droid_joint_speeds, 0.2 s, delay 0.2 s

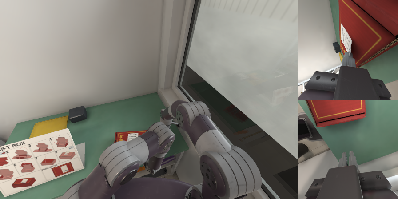R joints -14 18 60 68 0 32 -81, 448 -96 134, 3 1 -100, 100 9 3, 10. L joints -51 57 34 102 88 -64 -97, 378 115 96, 66 61 -44, -53 -3 -85, 0. Torso joints 792. Base. Camera 25 0 872, 72 1 -69, 1 -100 0

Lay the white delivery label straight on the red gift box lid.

[0.00, 0.00, 0.00, 0.00, 0.00, 0.00, 0.00, 0.89, 0.00, -0.01, 0.00, 0.01, 0.00, 0.00, 0.00, 0.85, 0.000, 0.000, 0.000, 0.00]
